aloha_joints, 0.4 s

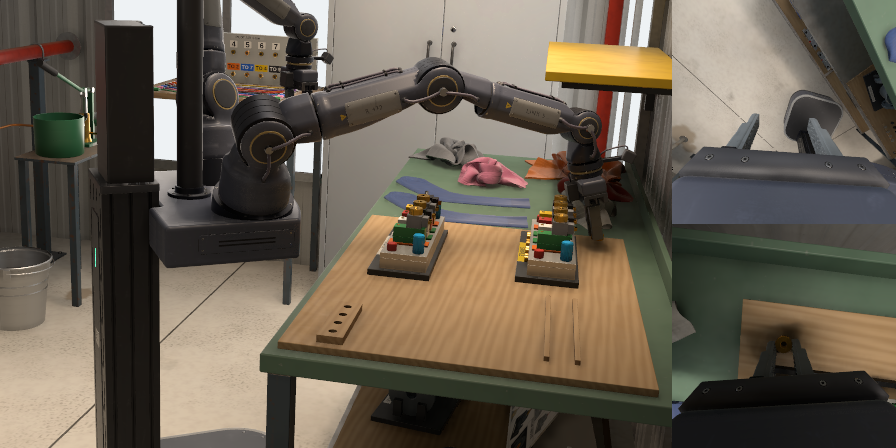R joints 7 70 -15 30 -9 62 13, 728 -354 42, 23 -9 -97, -39 -92 0, 22. L joints 26 2 7 115 -23 58 3, 336 359 168, 0 0 -100, 18 -98 0, 70. Torso joints 540. Base. Camera -491 -1883 562, 37 89 -27, 93 -38 4
[0.459, 0.037, 0.127, 2.005, -0.401, 1.018, 0.047, 0.63, 0.124, 1.227, -0.261, 0.525, -0.155, 1.079, 0.234, 0.20, 0.540, 0.000, 0.000, 0.000]

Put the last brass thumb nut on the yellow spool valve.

[0.460, 0.036, 0.127, 2.006, -0.401, 1.018, 0.046, 0.63, 0.083, 1.068, -0.240, 0.592, -0.162, 1.170, 0.124, 0.15, 0.540, 0.000, 0.000, 0.000]
